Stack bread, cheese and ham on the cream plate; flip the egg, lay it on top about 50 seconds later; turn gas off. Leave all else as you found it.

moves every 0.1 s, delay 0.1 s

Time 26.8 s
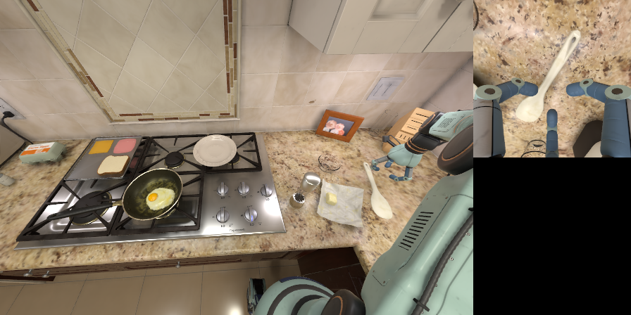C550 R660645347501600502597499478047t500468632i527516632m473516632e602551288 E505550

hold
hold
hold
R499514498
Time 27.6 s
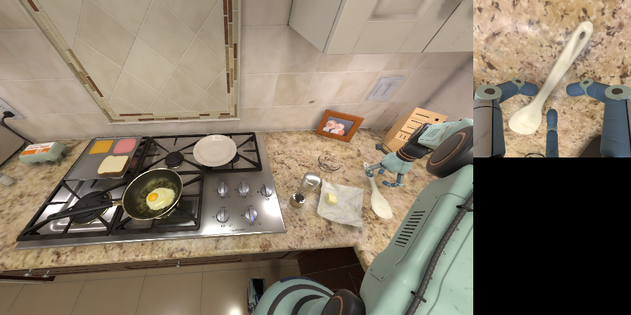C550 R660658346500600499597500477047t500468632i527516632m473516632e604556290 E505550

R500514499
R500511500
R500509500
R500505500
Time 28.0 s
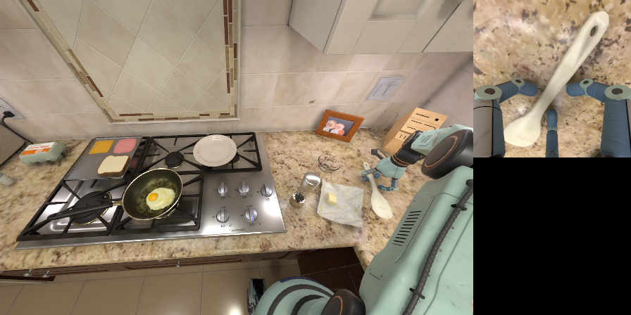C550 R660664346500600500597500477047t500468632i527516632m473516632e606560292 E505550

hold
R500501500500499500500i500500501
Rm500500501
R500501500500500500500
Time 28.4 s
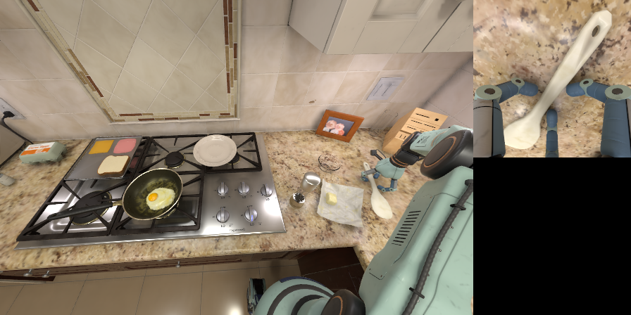C550 R660665346500600500598500478047t500468632i527516632m473516632e606560292 E505550

Rt500504500i496498501m504498501
hold
R499500500i496498500m504498500
Rt500506500i496497500m504498500
Ri496497500m504497500
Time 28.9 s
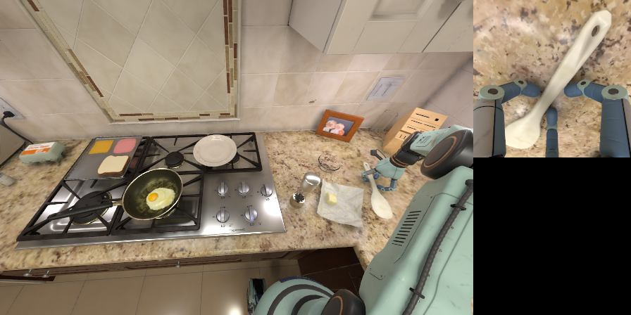C550 R660664346500600500598500478040t500472632i524514633m476514633e606560292 E505550

Ri496497500m504497500
Rt500503500i496498500m504497500
Ri496498500m504498500
Rt500498500i496498500m505498500
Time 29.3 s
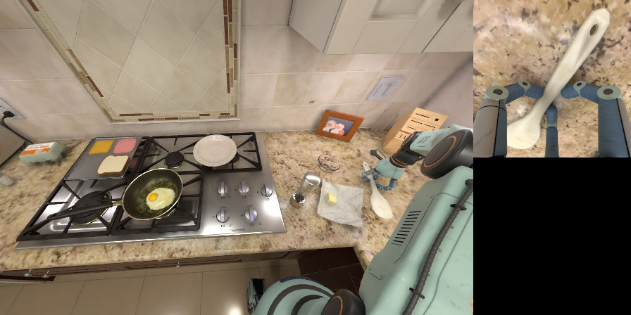C550 R660664346500600500598500478029t500477633i520511633m480511633e606560292 E505550

Ri496497500m505497500
Ri496497500m504497500
Ri496497500m504497500
Ri495497500m505497500
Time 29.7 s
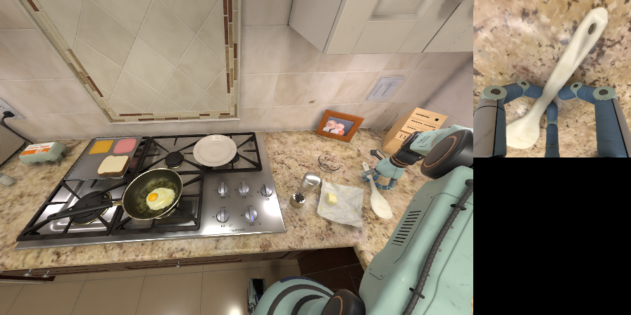C550 R660664346500600500598500478024t500475633i515509633m485509633e606560292 E505550

Ri495497500m505497500
Ri495497500m505497500
Ri495497500m505497500
Ri495497499m505497499
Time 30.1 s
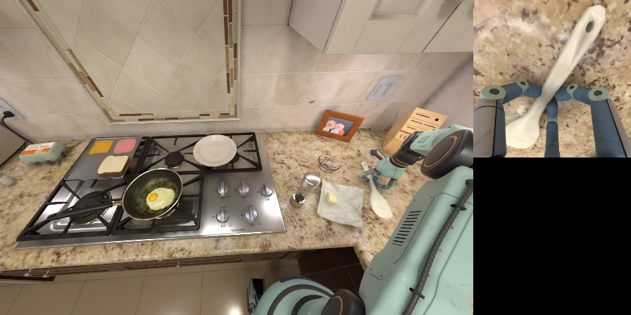C550 R660664346500600500598500478017t500474633i511506633m490506633e606560292 E505550

Ri495497499m505496499
Rt500505499i499499498m502498498
Rt500511496i491494492m509494492
Rt500518491i484490484m517490483
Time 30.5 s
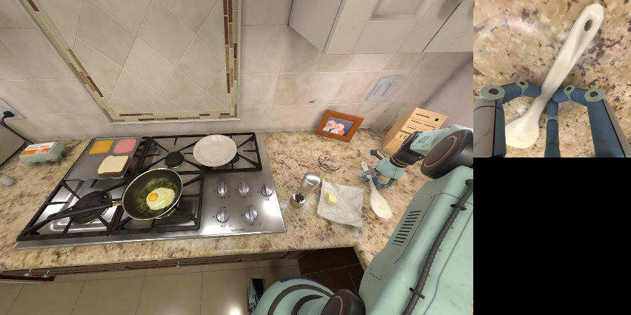C550 R660664346500600500598500478013t500474633i507505633m493505633e606560292 E505550

Rt500521487i479486477m521486477
Ri480486478
Rt500520488i479485478m521485477
R500499500
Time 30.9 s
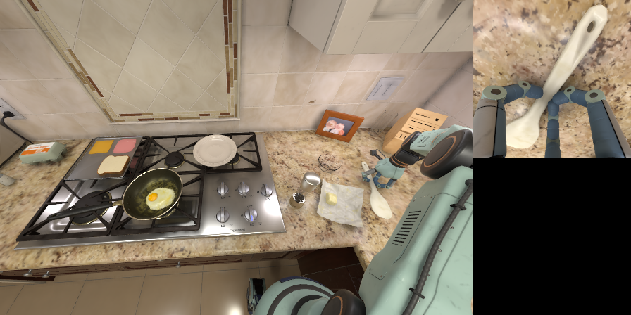C550 R660664346500600500598500478010t500477632i505506632m495506633e606560292 E505550

R500497500t500520488i480485478
R500494500
R500491500
R500487500
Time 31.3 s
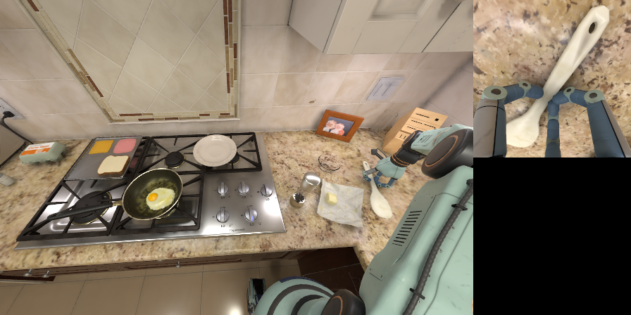C550 R660663346500600500598500478010t500477632i505506632m494506633e605559292 E505550

R500483500
R500477500
R500470500
R500464500
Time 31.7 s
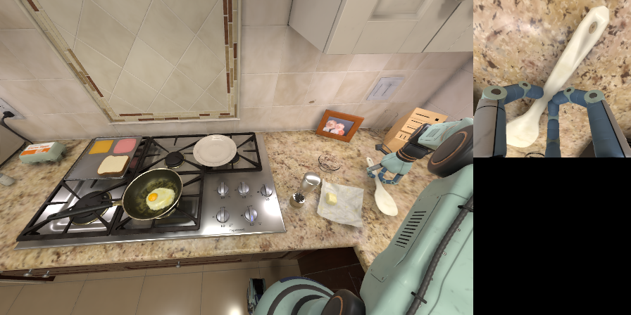C550 R660654346500600500598500478010t500477632i505506632m494506633e604555290 E505550

R499461499
R494459496
R488460492
R479464485
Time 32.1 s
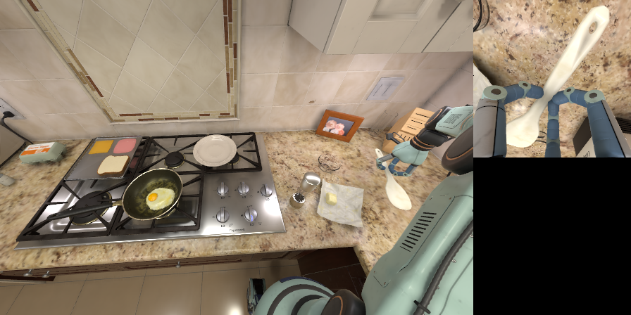C550 R658637344500600500598500478010t500477632i505506632m494506633e600548286 E505550

R470467479
R464469476
R461471474
R459474472
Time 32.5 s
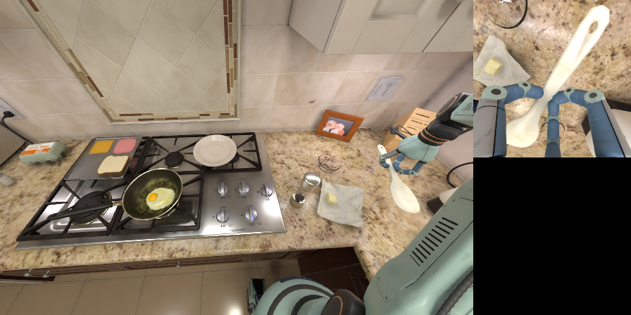C550 R645623336501600500598499478010t500477632i505506632m494506633e590532277 E505550

R458476471
R457476471
R457477471
R463480475
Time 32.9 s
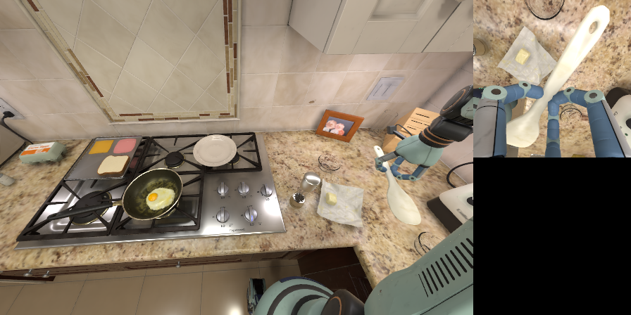C550 R627612323501600500598499478010t500477632i505506632m494506633e574519264 E505550

R469483479
R478488485
R486493491
R494498496
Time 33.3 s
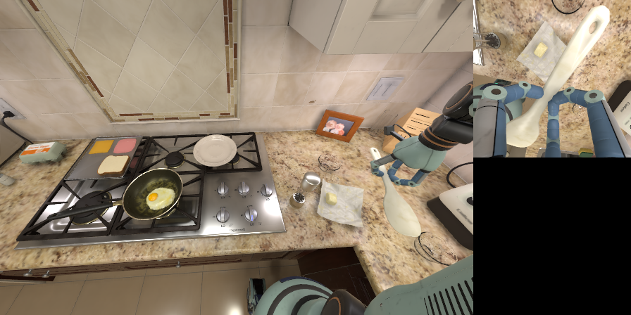C550 R615606315501600500598499478010t500477632i505506632m494506633e563513252 E505550

hold
hold
hold
hold
B500502500
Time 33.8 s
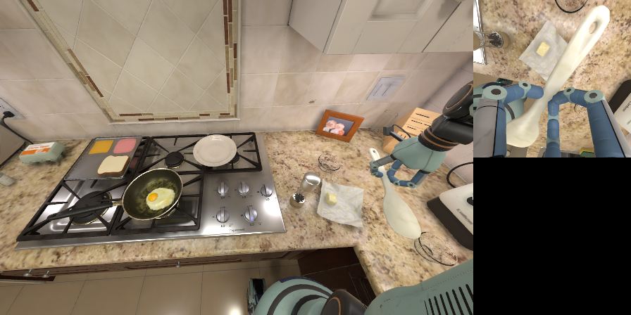C550 R614605314500600500598500478010t500477632i505506632m494506633e562512251 E505550

B499504500
R499499500 B499507500
B499509500
B499512500
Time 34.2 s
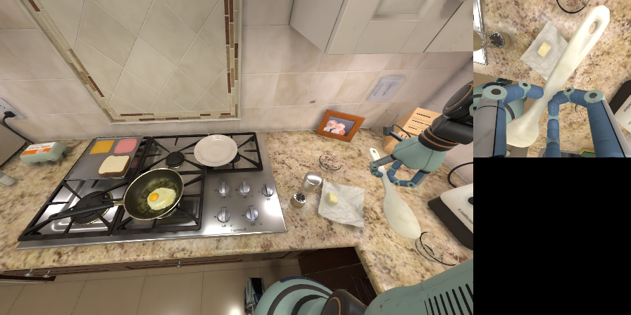C550 R614605314500600500598500478010t500477632i505506632m494506633e562513251 E505550

B498515500
B497518500
B497520500
B497522500
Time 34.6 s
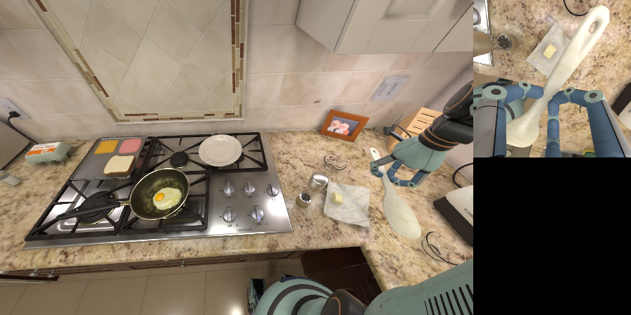C550 R614605314500600500598500478010t500477632i505506632m494506633e562513251 E505550

B497525500
B497527500
B496529500
B496531499
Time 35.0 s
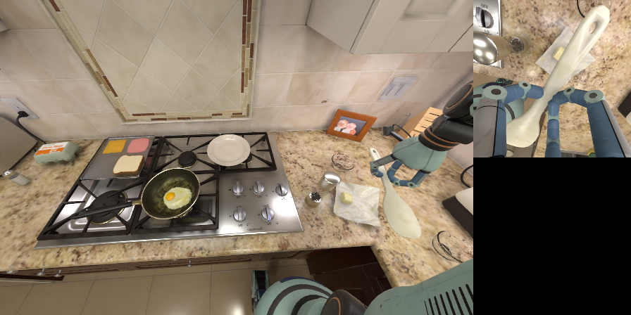C550 R614605314500600500598500478010t500477632i505506632m494506633e562512251 E505550

B495533499
B495534500
B495536500
R500500500 B495537500
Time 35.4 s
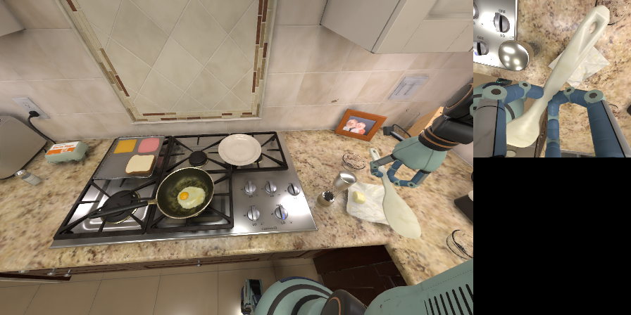C550 R614605314500600500598500478010t500477632i505506632m494506633e562512251 E505550

B495538500
B495538500
B495539500
B495540500
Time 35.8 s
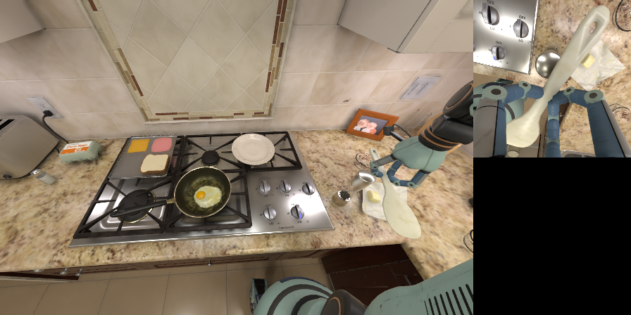C550 R614605314500600500598500478010t500477632i505506632m494506633e562512251 E505550

B495540500
B495540499
B494539499
B494538500
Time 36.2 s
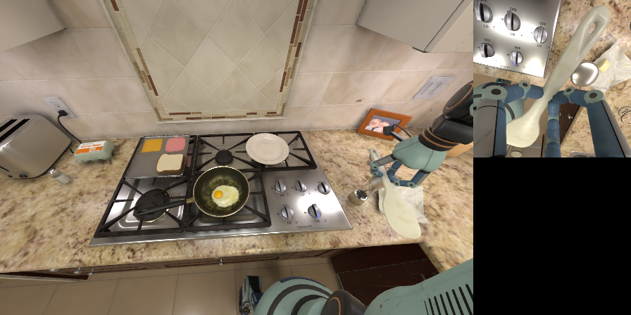C550 R614605314500600500598500478010t500477632i505506632m494506633e562512251 E505550

B495539500
B495539500
B495538500
B495537500
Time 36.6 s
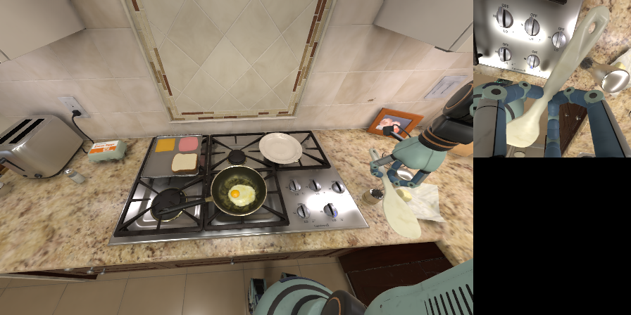C550 R614605314500600500598500478010t500477632i505506632m494506633e562513251 E505550

B495535500
B496533500
B496532500
B496530500
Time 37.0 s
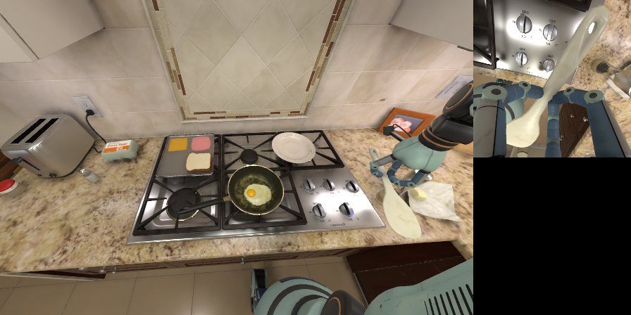C550 R614605314500600500598500478010t500477632i505506632m494506633e562513251 E505550

B496528500
B496526499
B497523499
B497521500
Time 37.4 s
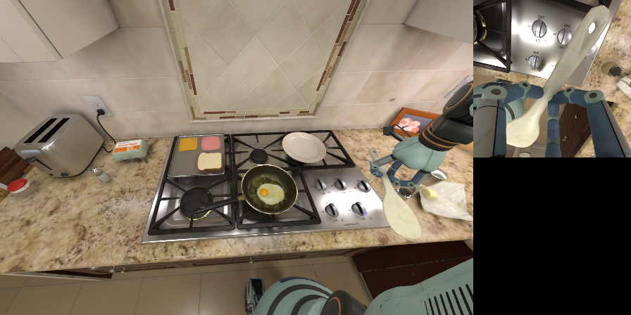C550 R614605314500600500598500478010t500477632i505506632m494506633e562512251 E505550

B498519500
B498517500
B498515500
B498512500
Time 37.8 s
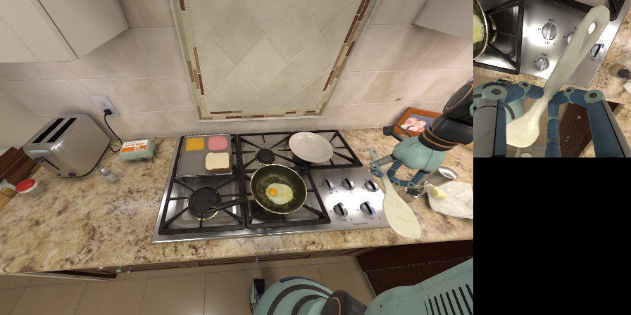C550 R614605314500600500598500478010t500477632i505506632m494506633e562512251 E505550

B499508500
B499505500
B500503500
hold
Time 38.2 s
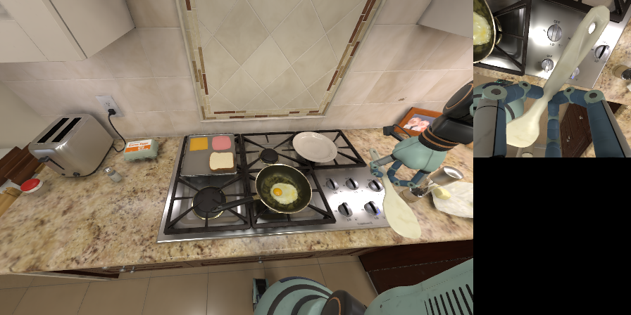C550 R614605314500600500598500478010t500477632i505506632m494506633e562512251 E505550

hold
hold
hold
hold
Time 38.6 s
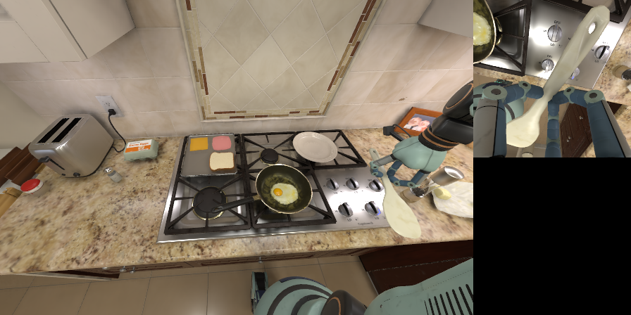C550 R614605314500600500598500478010t500477632i505506632m494506633e562512251 E505550

hold
R493500502500498500500
R484501504501495500500
R470502507501490500500
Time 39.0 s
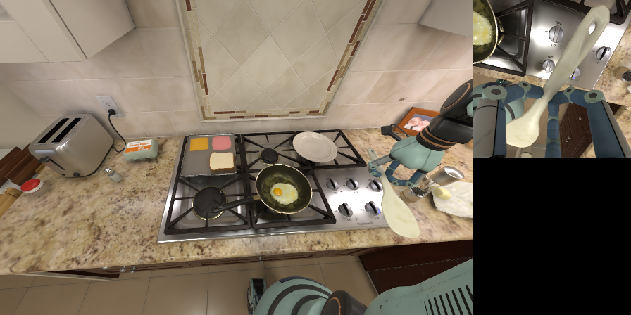C550 R612605315500600500598500480010t500477632i505506632m494506633e562512251 E505550

R457503510502485500500
R446503513503482500500
R440504515503480501500
R437504516503478501500
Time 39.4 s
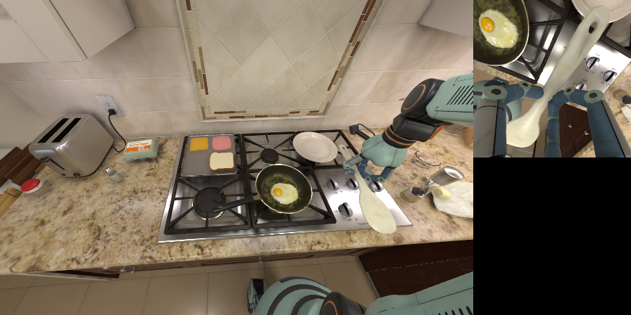C550 R592607320501600503600499503010t500477632i505506632m494506633e556511247 E505550

R435504517503478502500
R435505516503478502500
R436504516503478502500
R437504516503478502500
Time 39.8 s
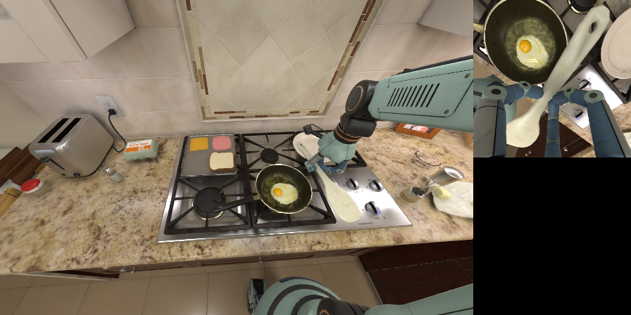C550 R564609327498600507594499535010t500477632i505506632m494506633e553510244 E505550

R436504517502478503500
R436505517502478503500
R436505517502478503500
R437504517502478504500
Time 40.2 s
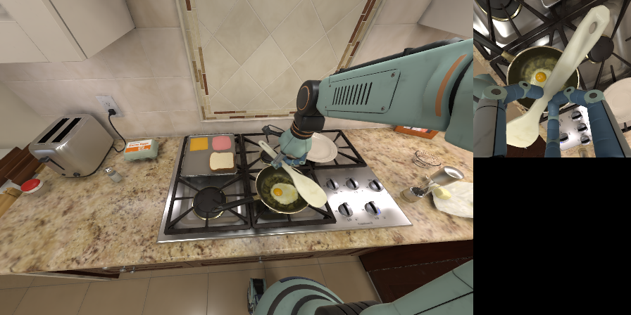C550 R536611335493599508577500564010t500477632i505506632m494506633e551512250 E505550

R436504517502478504500
R436505518502478504500
R436505518502478504500
R437505518502479504500
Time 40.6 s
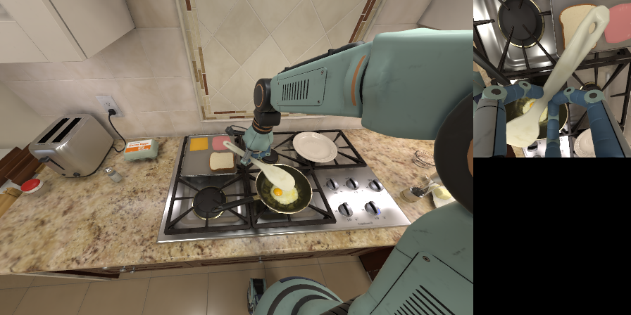C550 R508613342486599507553501585010t500477632i505506632m494506633e544515261 E505550

R437504517501480504500
R439505517501482505500
R441505517501485505500
R443505516501488505500
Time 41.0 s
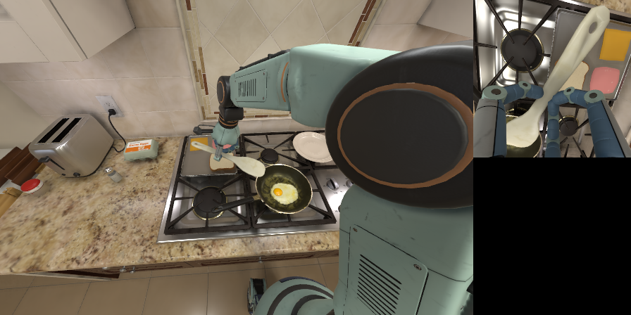C550 R481615349480598504527502596010t500477632i505506632m494506633e534522273 E505550

R445505515501489506500
R446506515501491506500
R446506516501492506500
R448506515501493506500
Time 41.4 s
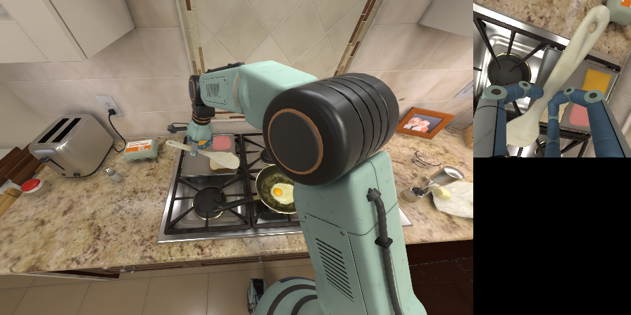C550 R458617355473596501512502599010t500477632i505506632m494506633e522532283 E505550

R447506515501493506500
R448506515501493506500
R451507515500493506500
R461512512500494505500
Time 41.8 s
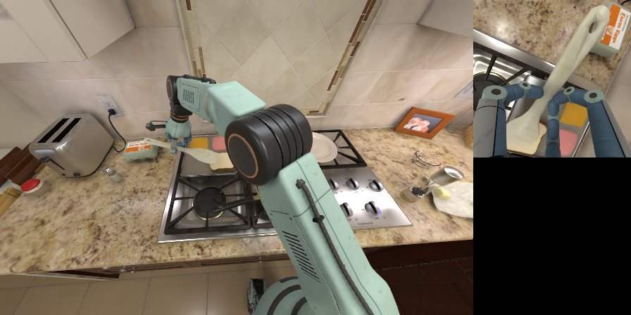C550 R435619361465594498500502600009t500477632i505506632m494506633e510547292 E505550

R475517509500496504500
R490521505
R500523502
R503519501
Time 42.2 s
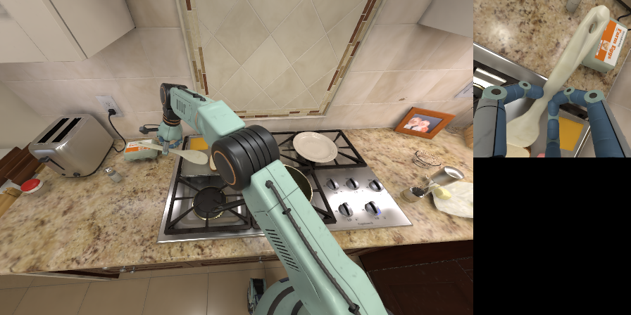C550 R426627364461592496495502600009t500477632i505506632m494506633e502561297 E505550

R502514500
R501508500
hold
R500501500
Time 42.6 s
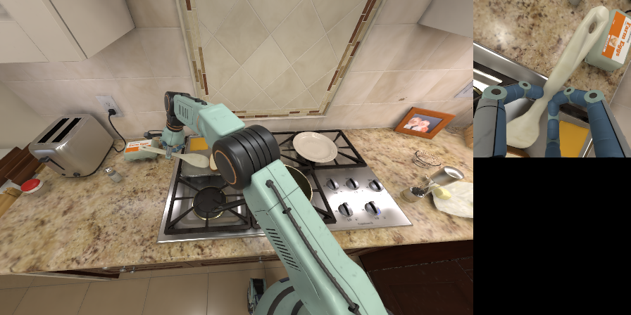C550 R426632364461592496495502600009t500477632i505506632m494506633e503562298 E505550

hold
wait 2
R507501499501500500500
R514502498
R518502499501500499500
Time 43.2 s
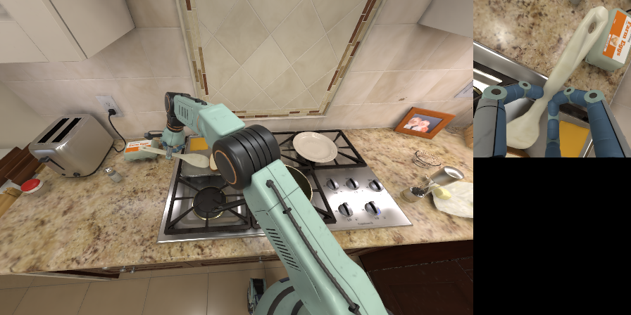C550 R427633364461592497495502600009t500477632i505506632m494506633e503560297 E505550

R519504501500500497500
R518506501500499495500
R517508501500499494500
R517509501500500493500
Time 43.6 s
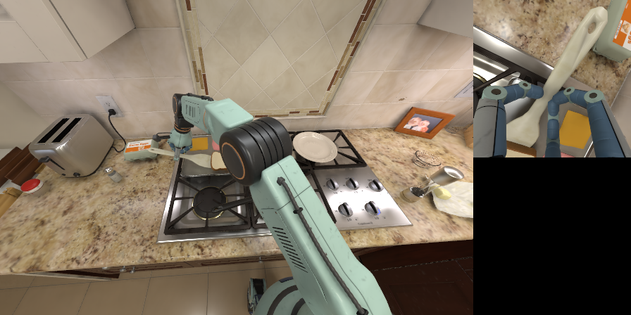C550 R435635364465594497495501600009t500477632i505506632m494506633e506556297 E505550

R517510501500500493500
R517510501501500493500
R517510501501500493500
R515509501500500492500
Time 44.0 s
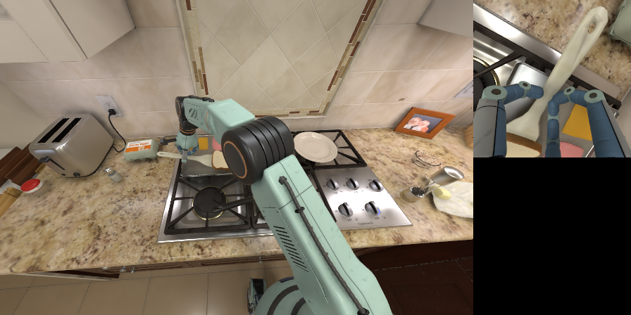C550 R443639365475597498495501600009t500477632i505506632m494506633e507556297 E505550

R512508501500500491500
R505506500501500488500
R498501500501500485500
R492492500501500483500
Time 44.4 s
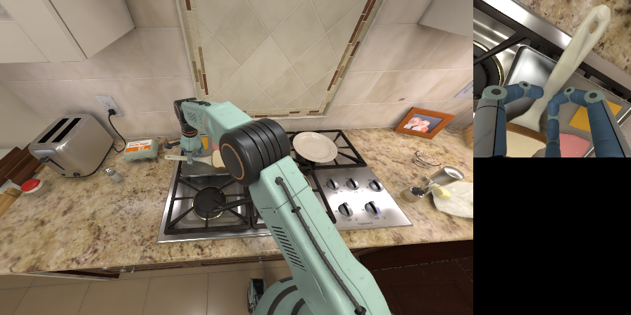C550 R448642365488599499495501600009t500477632i505506632m494506633e505558298 E505550

R490483500501500484500
R493486499501500491500
R498494499
R501499499500500499500
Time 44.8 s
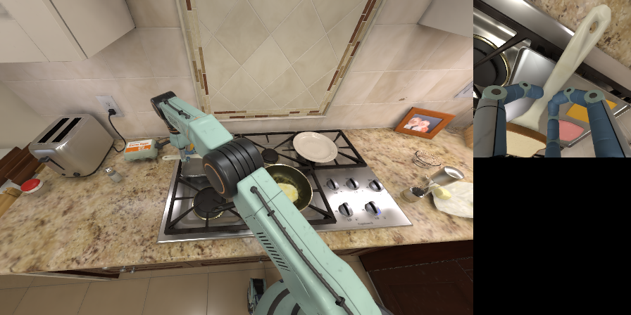C550 R446637365508600500496501600009t500477632i505506632m494506633e496571298 E505550

hold
hold
hold
R500499500
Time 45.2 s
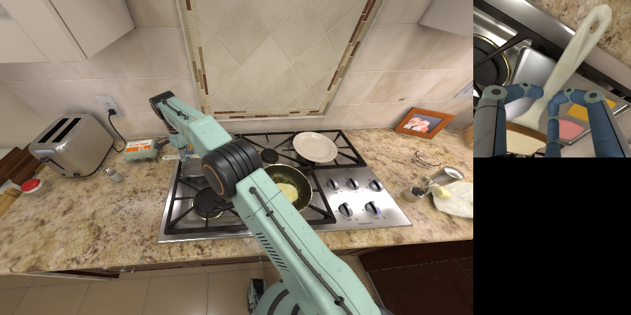C550 R446637365509600500496501600009t500477632i505506632m494506633e496571298 E505550

R502499501
R506499501
R513498503500501500500
R521496505500502500500
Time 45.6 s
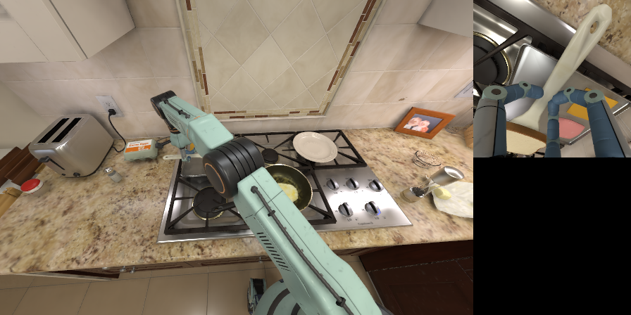C550 R447637365509600500496501600009t500477632i505506632m494506633e497570298 E505550

R530494508500503500500
R539493511500503499500
R547492513500503499500
R553491514500504500500
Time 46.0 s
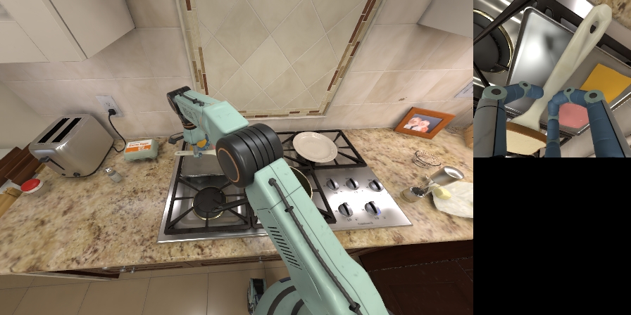C550 R462635369509600500500500600009t500477632i505506632m494506633e504561299 E505550

R555490514499504500500
R556490514499504500500
R556490515500505499500
R556490515500505499500
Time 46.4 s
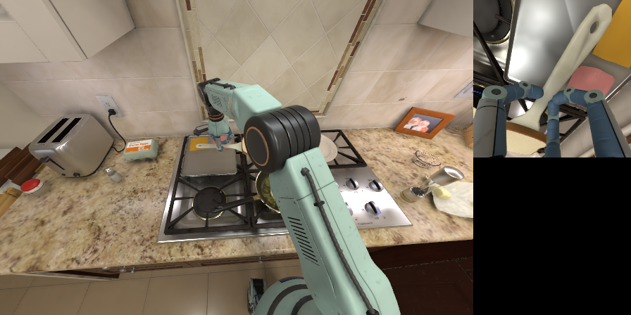C550 R486631375508600498506501600009t500477632i505506632m494506633e517552300 E505550

R556492514500504499500
R555494514500504500500
R553498514500504500500
R551501513500503500500
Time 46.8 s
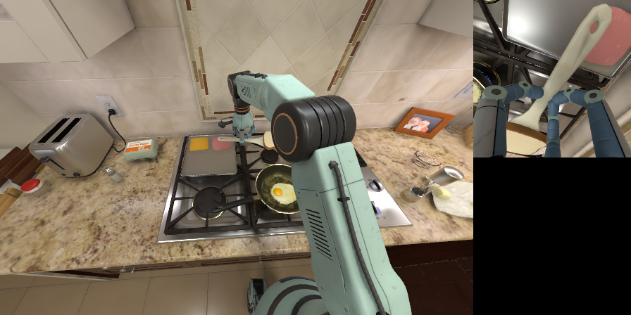C550 R510628381508600498512501599009t500477632i505506632m494506633e529547301 E505550

R551504512500503501500
R549506511500503501500
R549508511500503501500
R549508512501503501500
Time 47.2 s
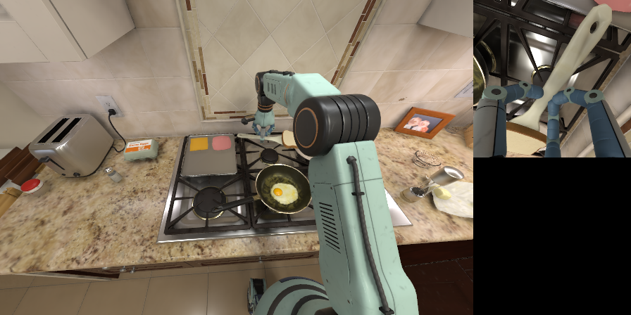C550 R532630387506600497517502599009t500477632i505506632m494506633e540548304 E505550

R549507512501503501500
R549507512501503501500
R546508511501502502500
R542507510501502503500
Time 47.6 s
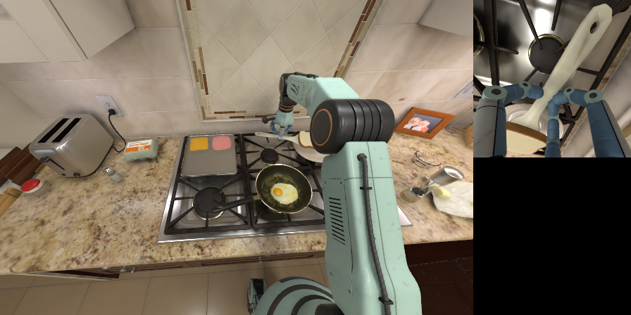C550 R553633392503600498521501598009t500477632i505506632m494506633e550551307 E505550

R532507508501502506500
R519505505502501509500
R509502501503501512500
R505497499504501515500
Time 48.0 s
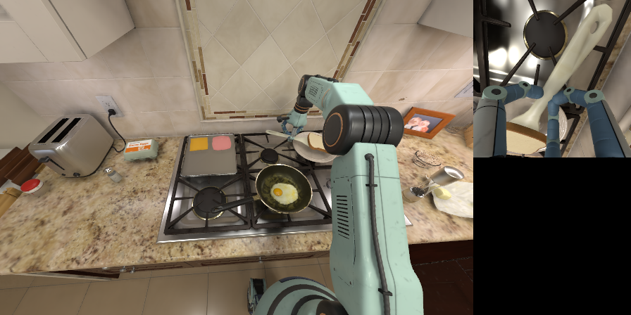C550 R564636394492600500523502597009t500477632i505506632m494506633e559556310 E505550

R505494499504500516500
R505491499504500516500
R501490500503500514500
R494491502502500510500
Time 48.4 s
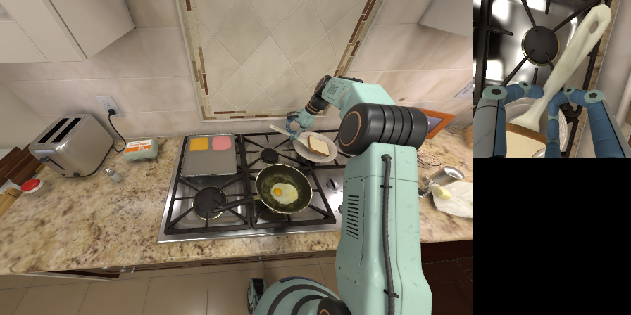C550 R566633394469595506523502597009t500477632i505506632m494506633e566554308 E505550

R487493503502500507500
R483493503501500505500
R482493504501500505500
R481493504501500505500
